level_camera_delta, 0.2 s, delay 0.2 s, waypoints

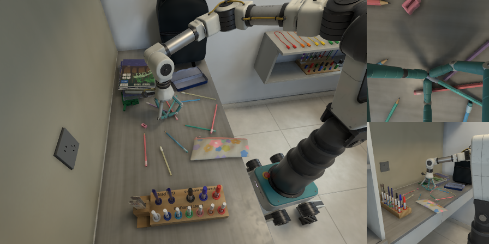R -100 706 567, -2 100 -9, 28 9 96, 6, tips 0 -8 167, 9 4 167, -10 5 167. Base. Camera 697, -2 79 61, 100 3 0

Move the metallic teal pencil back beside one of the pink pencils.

R500486499500500500494t500501499i496500498m504498498 B500500500
